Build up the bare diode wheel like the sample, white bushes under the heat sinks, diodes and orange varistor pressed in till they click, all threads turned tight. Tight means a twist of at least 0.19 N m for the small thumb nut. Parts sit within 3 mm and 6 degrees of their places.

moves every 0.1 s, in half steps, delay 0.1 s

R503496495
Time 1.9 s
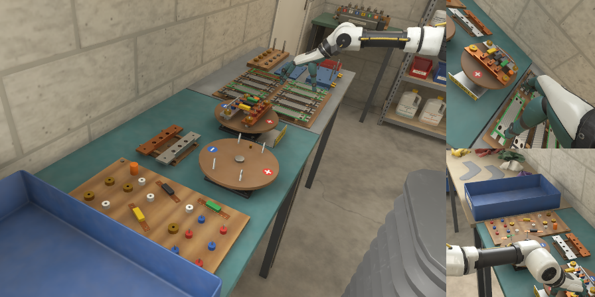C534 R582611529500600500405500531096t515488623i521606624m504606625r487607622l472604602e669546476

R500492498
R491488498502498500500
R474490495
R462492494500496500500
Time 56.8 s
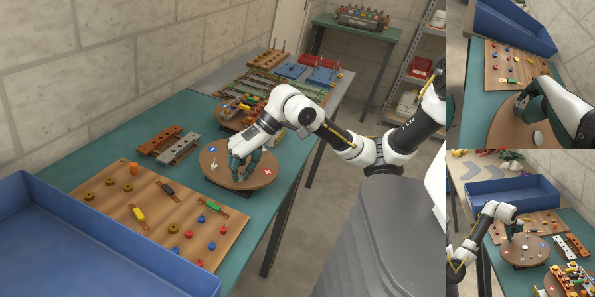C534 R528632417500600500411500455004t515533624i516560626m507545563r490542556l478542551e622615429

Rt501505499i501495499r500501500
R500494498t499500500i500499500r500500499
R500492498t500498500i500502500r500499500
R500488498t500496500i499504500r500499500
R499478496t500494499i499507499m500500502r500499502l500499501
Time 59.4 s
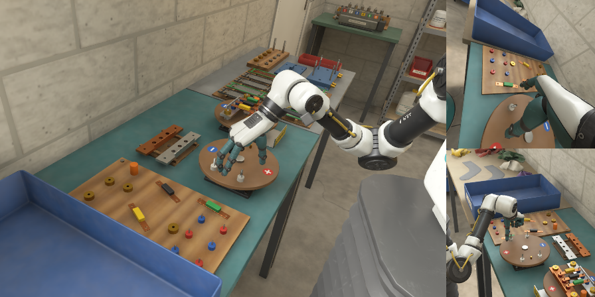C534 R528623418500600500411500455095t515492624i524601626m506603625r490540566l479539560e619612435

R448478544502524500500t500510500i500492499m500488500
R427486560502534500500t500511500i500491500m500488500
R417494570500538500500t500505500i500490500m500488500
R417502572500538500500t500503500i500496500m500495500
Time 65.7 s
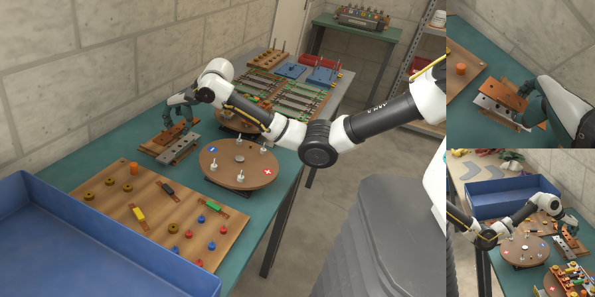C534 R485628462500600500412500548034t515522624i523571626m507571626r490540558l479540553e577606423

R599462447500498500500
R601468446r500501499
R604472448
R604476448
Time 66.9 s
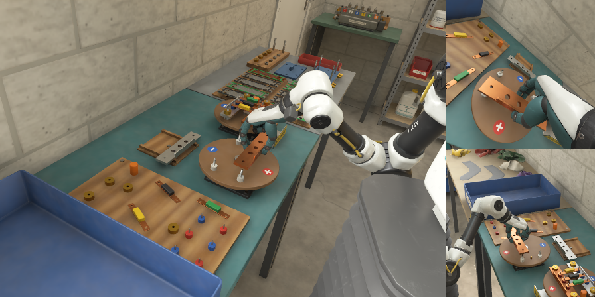C534 R538621435499600500411499546034t515522624i523571626m506571625r490542556l478542551e626617425

hold
R499496496
hold
hold
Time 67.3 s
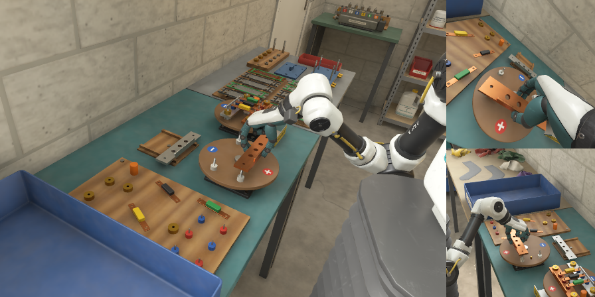C534 R538622435500600500411500546034t515522624i523571626m506571625r490542556l478542551e627617424

hold
hold
R497496495
R495496495
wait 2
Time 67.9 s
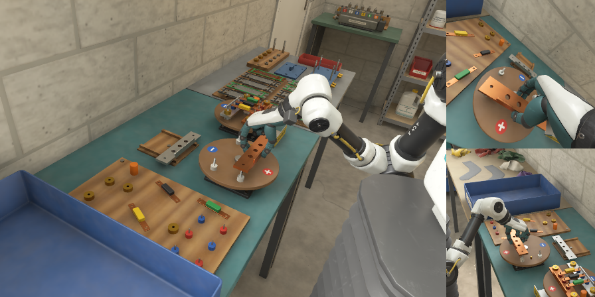C534 R537622435500600500411500546034t515522624i523571626m506571625r490542556l478542551e626618423

hold
hold
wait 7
R499498496
R499502496
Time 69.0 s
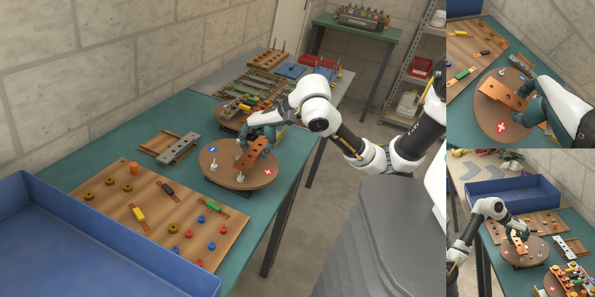C534 R537622435500600500411500546034t515522624i523571626m506571625r490542556l478542551e626618423

R499502496
R499500496
R500500498
R502502498500500498500
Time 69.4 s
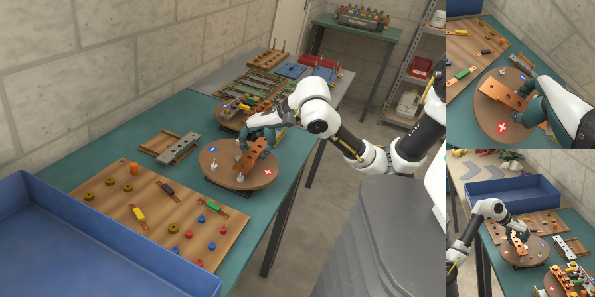C534 R537624435500600500411500546034t515522624i523571626m506571625r490542556l478542551e627618422

R502504498
R499504496
R499506496
R499504496
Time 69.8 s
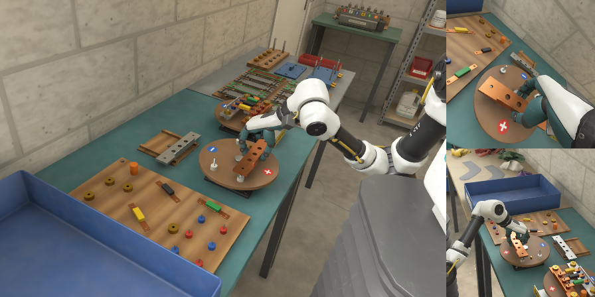C534 R538626435501600500411501546034t515522624i523571626m506571625r490542556l478542551e628618422

R499506496
R499506496
R500506498
R500504498t502530490i499484496r500501500
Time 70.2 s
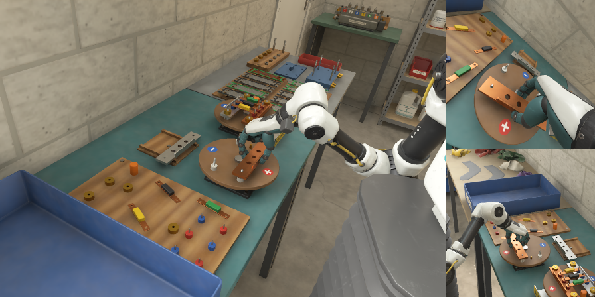C534 R537628435501600500411501546034t515522624i523571626m506571625r490542556l478542551e629619420

R499504496
R499502496
hold
hold
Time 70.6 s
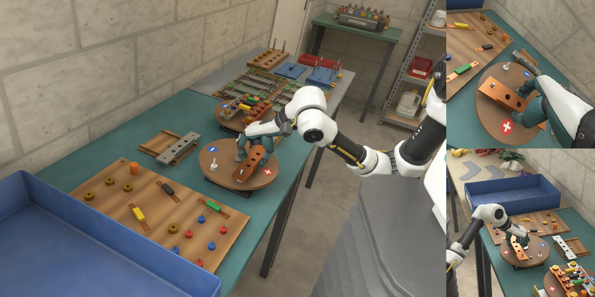C534 R537630435501600500411501546034t515522624i524571626m506571625r490543556l478542551e630619419

hold
R499496496t501516496i499492498m500492497
R499494496t500501500i500499500m500499500
R499490496t500498500i500502500m500502500
R500486498t500496500i500504500m500504500
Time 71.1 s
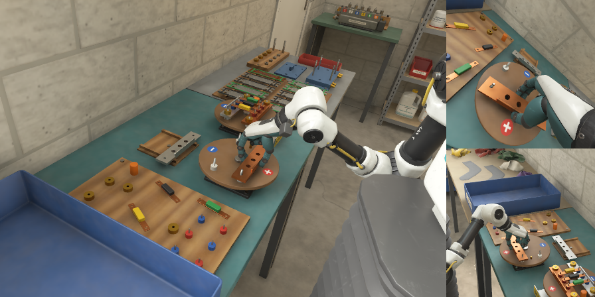C534 R537630435501600500411501546037t515520625i524572626m506572626r490543556l478542551e629619419

R500480498t500494500i500507500m500507500r500499502l500499501
R498474500500500500500m500505500r500500504l501497503
R491456514500506500500t500498500i500502500r500499504l500499503
R483442534500512500500t500501500l501499505
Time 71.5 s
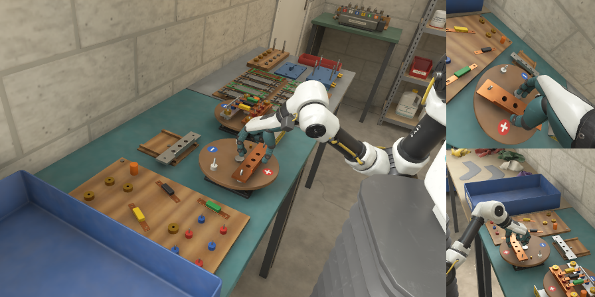C534 R537626435500600500411500546049t515514625i524578626m506578626r490543559l478540553e628618421

R473438555500518500500r500497504l501499504
R469446566500520500500r500498504l501499504
R469460566500522500500r500499504l500500502
R471472557500520500500l500500502
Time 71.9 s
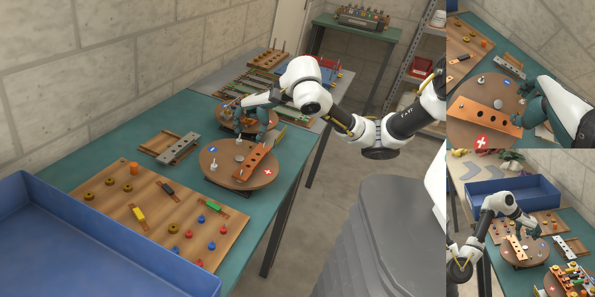C534 R532614448500600500418500557047t515516625i524578626m506578626r490540564l479539558e622608441

R479488537500514500500r500500502
R488500519
R495504505502502502500
hold
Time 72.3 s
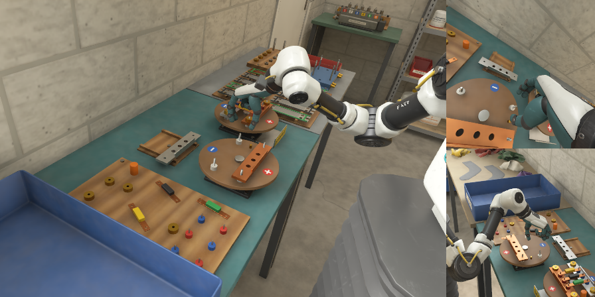C534 R528613455500600500423501564047t515516625i524578626m506578626r490540566l479539560e618602447

hold
hold
B499498503
B496494511
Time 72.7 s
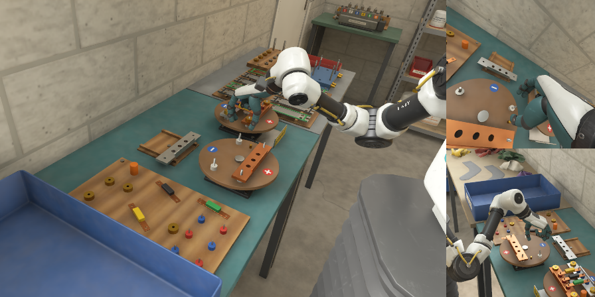C534 R528613455500600500423500564047t515516625i524578626m506578626r490540566l479539560e618603447

B492487523
B489479536
B486473546
B483469553
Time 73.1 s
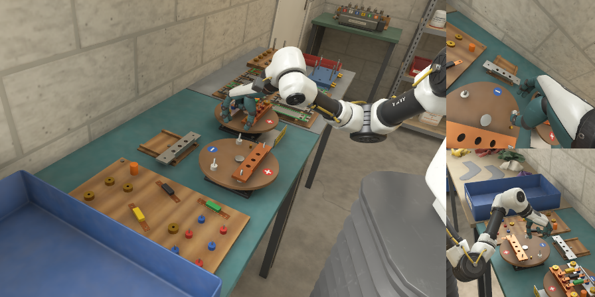C534 R525613454500600501419499559047t515516625i524578626m506578626r490540566l479539560e616602452

B481466558
B481463562
B481463563
B482466559
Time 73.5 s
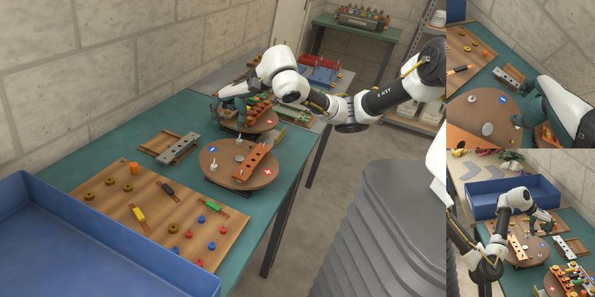C534 R516613450499600500410499543047t515516625i524578626m506578626r490540566l479539560e607602464

R497498496 B484469553
B486473546
B489479537
B492486526
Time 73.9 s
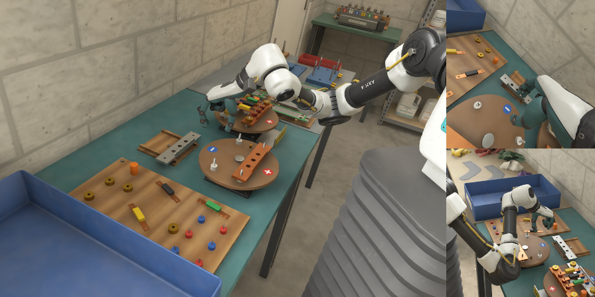C534 R510613447500600500404500529047t515516625i524578626m506578626r490540566l479539560e596603473

B496493513
B496497508
B492495515
B484489530
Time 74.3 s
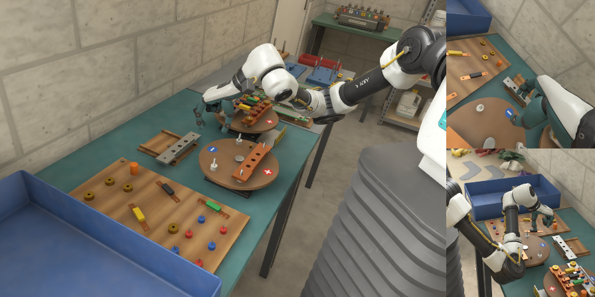C534 R508613444500600500403500524047t515516625i524578626m506578626r490540566l479539560e593603475

B477483544
B471479555
B467476563
B465474567
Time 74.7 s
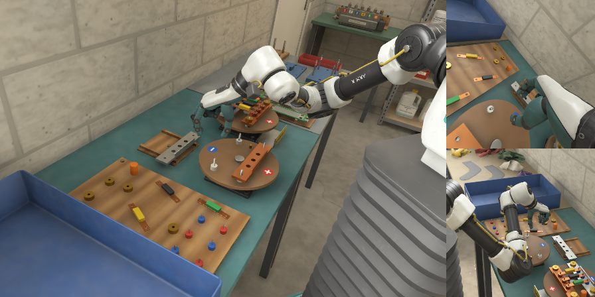C534 R508613437500600500401500511047t515516625i524578626m506578626r490540566l479539560e588602480

B465473569
B467475567
B470478560
B474481551
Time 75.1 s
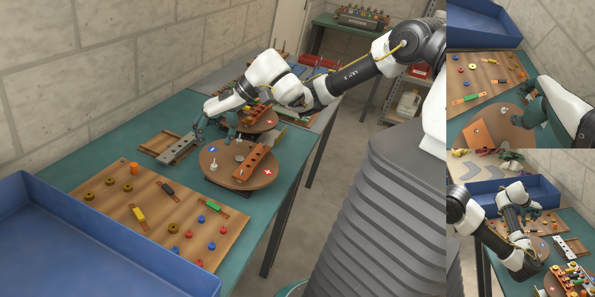C534 R510613426500600500400499491047t515516625i524578626m506578626r490540566l479539560e580603483

B480485538
B487490525
B494496511
hold
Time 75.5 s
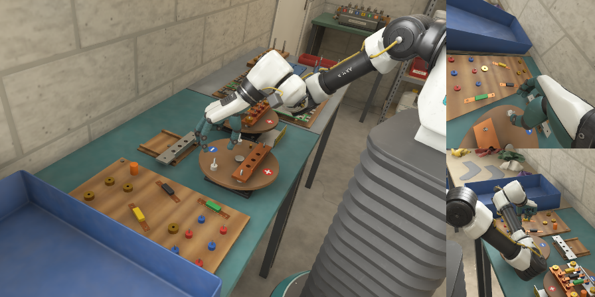C534 R511613422499600500402499481047t515516625i524578626m506578626r490540566l479539560e575603484

hold
hold
hold
hold
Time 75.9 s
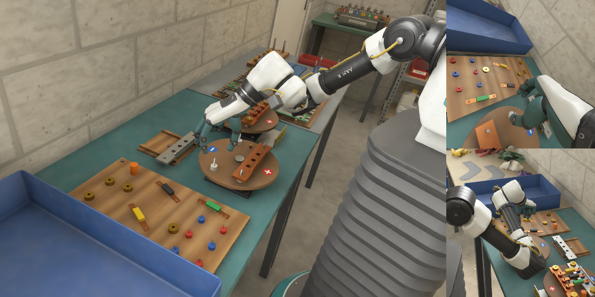C534 R511613420500600500402500481047t515516625i524578626m506578626r490540566l479539560e575603485

hold
hold
hold
hold
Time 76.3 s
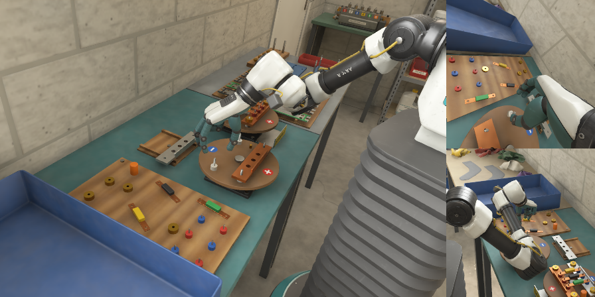C534 R511613421500600500402500481047t515516625i524578626m506578626r490540566l479539560e575603485

hold
R492500502500504500500i499500500
R477506509500512500500
R456514525500522500500
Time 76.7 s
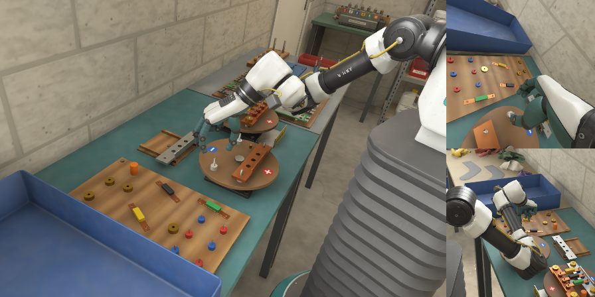C534 R510613421500600500401500483047t515516625i524578626m506578626r490540566l479539560e575603485

R437522542500532500500
R430528557500540500500
R435530569500542500500
R445532579500540500500
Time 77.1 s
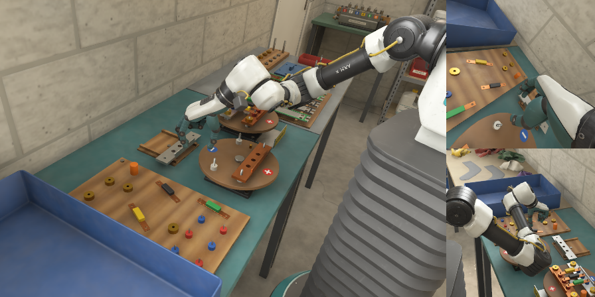C534 R497619431500600500400500507047t515516625i523578626m506578626r490540566l479539560e572599487

R454534585500538502500
R463536589502536502500
R472538590502534500500
R478540582500528500500
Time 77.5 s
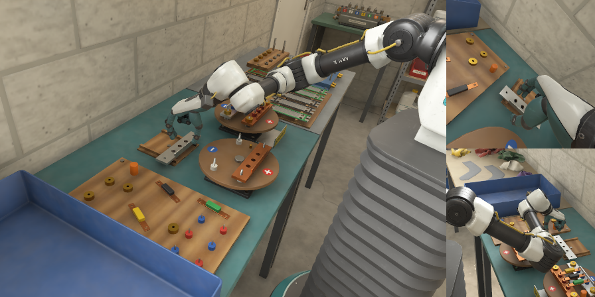C534 R488627450500600500406500534047t515516625i523578626m506578626r490540566l479539560e569589497

R486542570500524502500
R493538546500516502500
R499530523
R501518506502502500500
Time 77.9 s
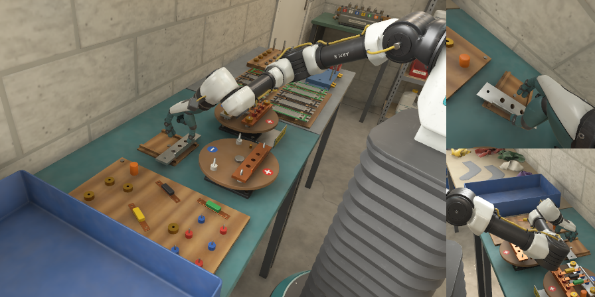C534 R485636463500600499412500547047t515516625i523578626m506578626r490540566l479539560e570583503

R500510500
R501502496500500500500
hold
R502498500
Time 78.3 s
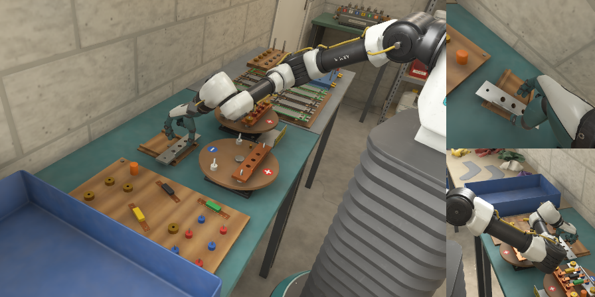C534 R485638463500600500412500548047t515516625i523578626m506578626r490540566l479539560e571586501

R502498500
hold
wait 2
R500496500
hold
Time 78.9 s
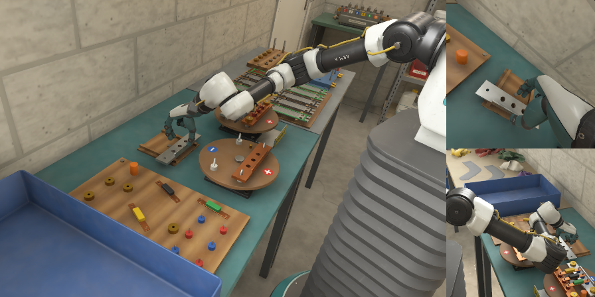C534 R485638463500600500412500548047t515516625i523578626m506578626r490540566l479539560e572586502

hold
R502496498
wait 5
R502500498
R502504498
R502508498
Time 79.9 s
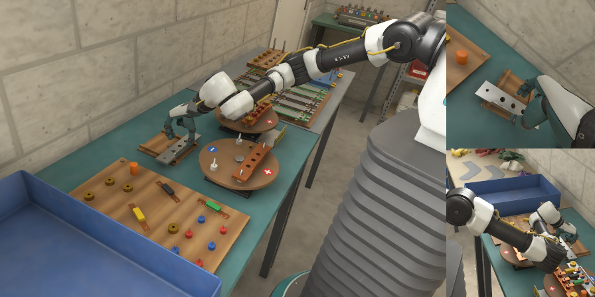C534 R484638463500600500412500548047t515516625i523578626m506578626r490540566l479539560e571586502

R501508496500498500500
R503508495
R503508495
R502508498
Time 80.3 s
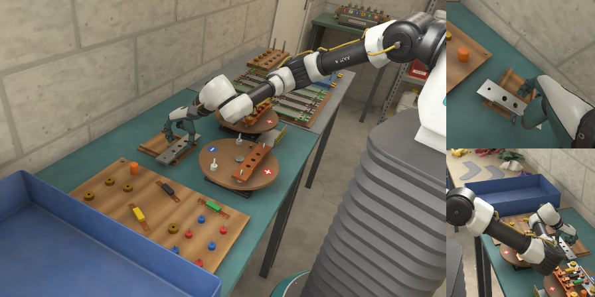C534 R485641463500600500412500547047t515516625i523578626m506578626r490540566l479539560e573589500

R500508498
R502510498
R502508498
R502502500
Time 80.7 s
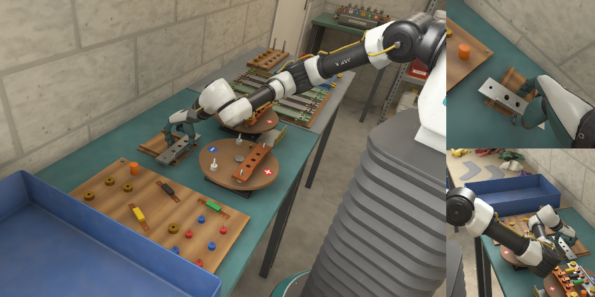C534 R485643463500600500412500547047t515516625i523578626m506578626r490540566l479539560e574592498

hold
hold
hold
R502498498t500505500i500494500m500494500
R502500498
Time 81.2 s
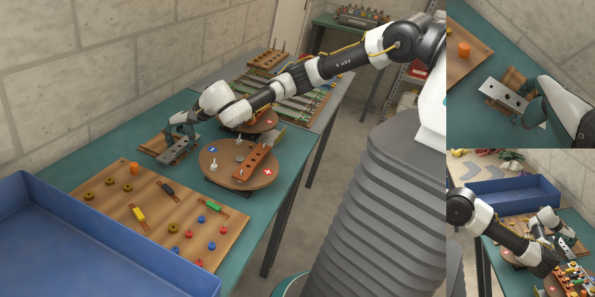C534 R485644463500600500412500547047t515516625i523578626m506578626r490540566l479539560e574592498

Rt500505500i500494500m500494500
Rt500505500i500499500m500494500
Rt500505499i500496499m500497499
Rt501517496i500491498m500493497r500501498l500500498
R500496498t502527492i499486496m499488495r500500497l501500497
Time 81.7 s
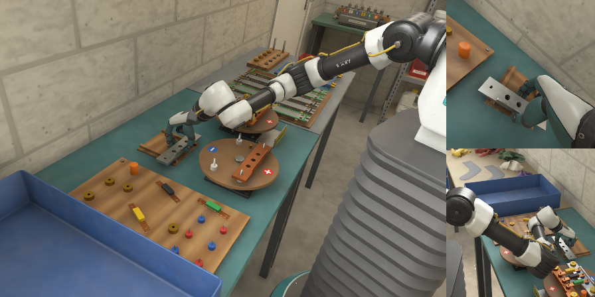C534 R485644463500600500412500547037t515520625i523572626m507572626r490540566l479539560e574593498

R500486498500498500500t503530491i498485496m499486495r500500497
R498472490500494500500t503530491i498484496m499485495r500500497l501501497
R492458469500478502500r500500497
R487452446500460502500t503530490r500500497l500500498
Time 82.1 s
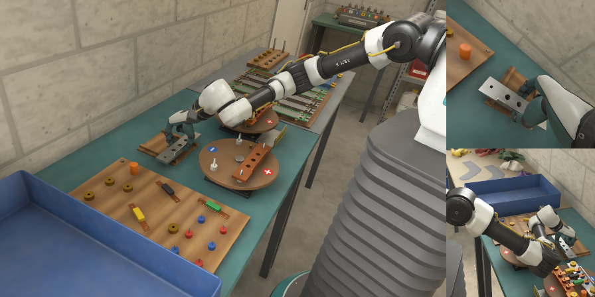C534 R484642462500600500411500545034t515522624i523571625m506571625r490540563l479539557e573591499

R485458436500450500500r500500497l500500498
R484464434500448500500
R487472439500448500500r500501497l500501498
R490474443500448500500
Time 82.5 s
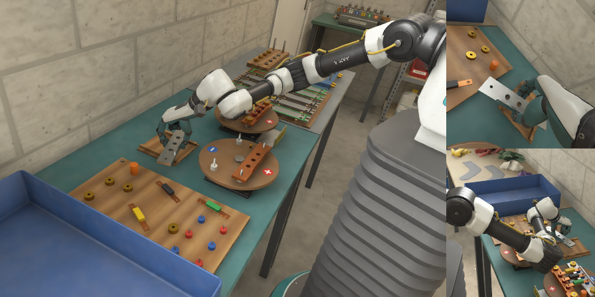C534 R481634450500600500401500514034t515522624i523571625m506571625r490540559l479540554e570590497

R493476446500446500500
R496476450500446500500r500501499l500501498
R499478455500448500500
R502478459498448500500
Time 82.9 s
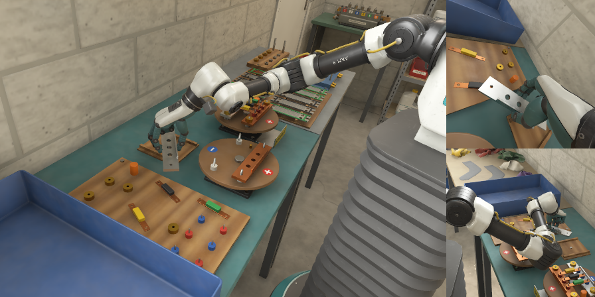C534 R479630439500600501403501476034t515522624i523571625m506571625r490541557l478541552e567590494

R504478462498446500500r499501499
R508478468500446500500
R510480471500448500500
R513482475500448500500
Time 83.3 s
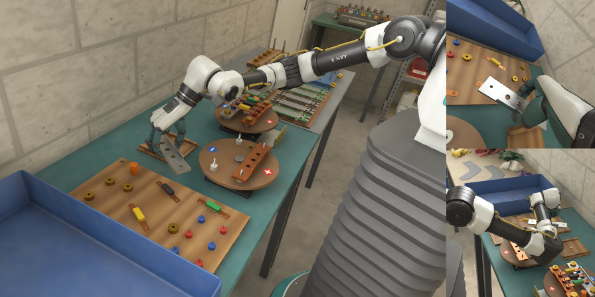C534 R479627431500600500419500441034t515522624i523571625m506571625r490542556l478542551e563587493

R516482478498446500500
R519482482498446500500
R522482487500448500500
R525482491500448502500
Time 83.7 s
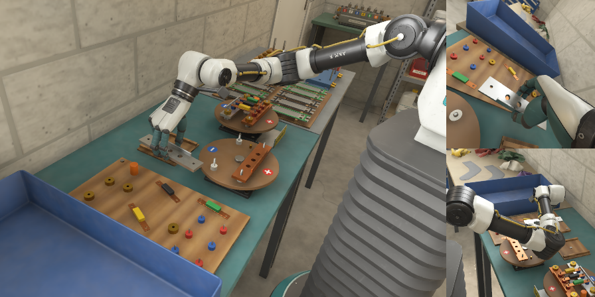C534 R482624427500600500447500415034t515522624i523571625m506571625r490542556l478542551e560584491

R528484496500446500500
R531484500500446500500
R533484501500448500500
R536486505500448500500
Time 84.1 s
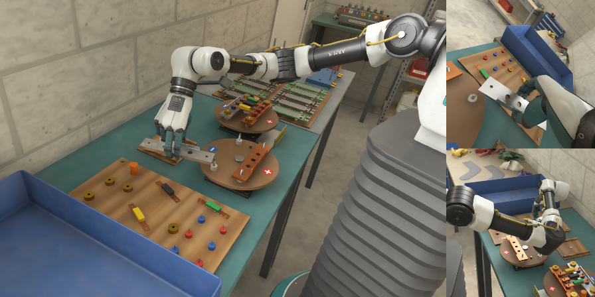C534 R487621425500600500483500401034t515522624i523571625m506571625r490542556l478542551e557581490

R539486510500448500500
R540486514500446500500
R543488520500448500500
R548490523500448498500
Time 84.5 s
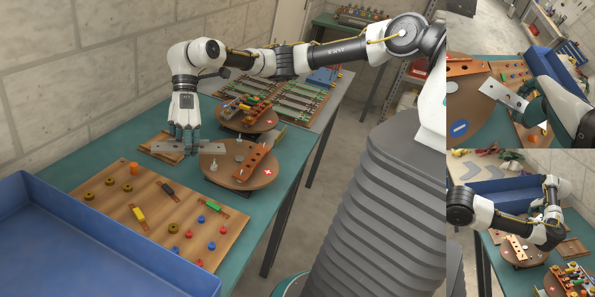C534 R494619427499600500521500402034t515522624i523571625m506571625r490542556l478542551e556579489

R551490528502448500500
R553490530502446500500
R556492533500446500500
R559496539500448500500
